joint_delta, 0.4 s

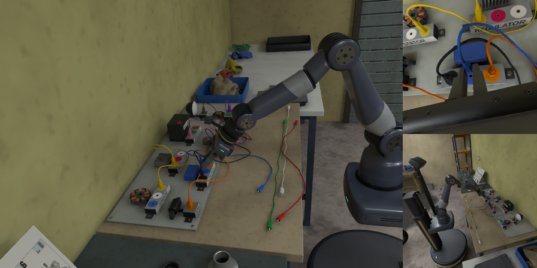R joints -17 36 80 -11 24 16, 662 164 60, 63 11 -77, 16 -99 -1, 12. Torso joints 392. Base. Camera 372 1089 684, 26 -85 -46, -96 -24 -11

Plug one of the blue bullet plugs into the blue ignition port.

R495489517490495514488 B500500500
